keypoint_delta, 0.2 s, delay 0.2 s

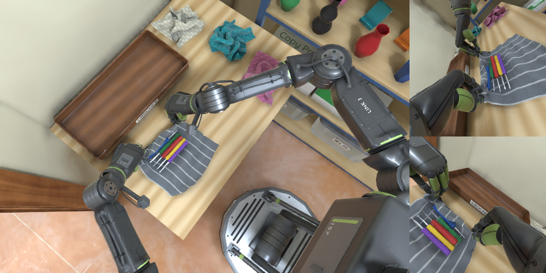R -86 875 281, -11 98 -18, -89 -2 45, 0, tips 15 39 126, 21 51 126, 4 48 126, -13 47 122, -27 49 110. L -203 876 152, -8 99 14, -41 10 -91, 0, tips 16 -43 122, 21 -57 125, 4 -56 125, -13 -53 122, -28 -55 109. Base. Camera 933, 1 97 25, 100 -1 0

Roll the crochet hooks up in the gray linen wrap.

R500500500t501519493i499489496m501495497r500500500l500501500 L503497498496501497500500505t501494498i500505498m500502499r500500500l500500500 B500500500
